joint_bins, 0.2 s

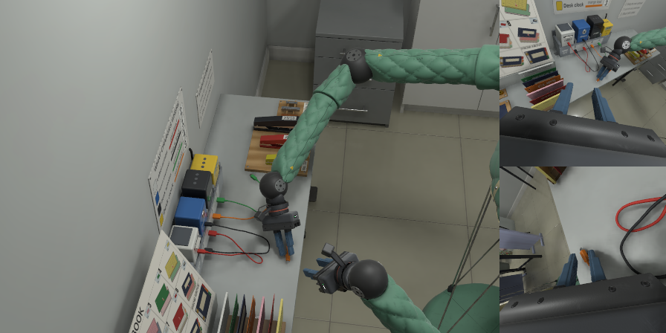R joints 75 22 -101 82 -59 48 -28, 765 137 27, -25 64 -73, 87 -18 -46, 22. L joints 12 47 10 126 -105 80 -12, 674 390 312, 58 -53 -62, -67 -74 0, 36. Torso joints 733. Base. Camera 676 1388 1724, 11 -68 -72, -99 -12 -3

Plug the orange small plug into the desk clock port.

129 129 127 131 124 124 129 78 128 128 128 128 128 128 128 84 128 128 128 128
